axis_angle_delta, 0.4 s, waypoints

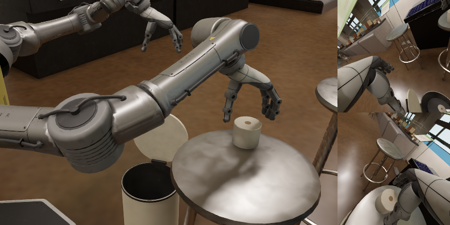R 791 -158 881, 0 0 -100, 99 15 0, 92, tips 10 -3 133, 24 105 135, 6 105 135, -12 105 131. L 609 285 899, 0 0 -100, -100 0 0, 104, tips 9 10 133, 25 -112 135, 6 -113 135, -11 -113 131. Camera 527 -874 1296, 8 87 -49, 100 -9 1

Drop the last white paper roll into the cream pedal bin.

right position: 0.0 0.0 -4.3; rotation: 0.91 0.40 0.13 0.1; gripper: 6.8; thumb: 0.3 1.3 0.0; index: 0.0 -1.3 0.0; middle: 0.0 -1.2 0.0; ring: 0.0 -1.2 0.0
left position: 0.0 0.0 0.0; rotation: 0.55 -0.84 -0.07 0.1
